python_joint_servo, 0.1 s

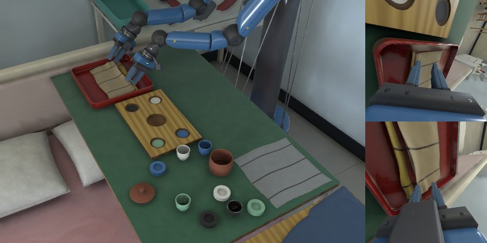R joints -4 20 79 -1 -58 -89, 703 -179 55, 66 3 -75, 75 3 66, 29. L joints -24 26 70 -20 -59 -59, 694 18 54, 66 3 -75, 75 3 66, 29. Torso joints 637. Base. Camera 1171 1362 1097, -36 -65 -67, -88 47 2
right.servo_j([-0.063, 0.345, 1.377, -0.013, -1.005, -1.548])
right.gripper.move(0.029)
left.servo_j([-0.411, 0.446, 1.219, -0.343, -1.026, -1.037])
left.gripper.move(0.029)
torso.move(0.637)
base.move(0.000, 0.000, 0.000)

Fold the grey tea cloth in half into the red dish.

right.servo_j([-0.065, 0.337, 1.407, -0.020, -1.041, -1.547])
left.servo_j([-0.411, 0.436, 1.254, -0.328, -1.061, -1.050])
